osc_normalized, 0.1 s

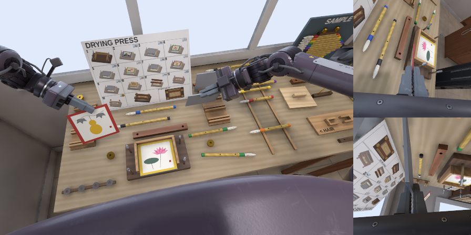R 509 -199 938, 18 78 -60, -96 0 -29, 3. L 499 208 969, -31 -72 -62, -84 -11 54, 2. Base. Head -12 59. Camera 123 -15 1457, 50 -10 -86, -20 -98 0

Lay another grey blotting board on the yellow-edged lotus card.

[-0.105, 0.104, -0.005, 0.002, -0.101, 0.005, 1.00, -0.043, -0.128, 0.035, -0.021, 0.189, 0.055, 1.00, 0.000, 0.000, 0.000, 0.000, 0.000]
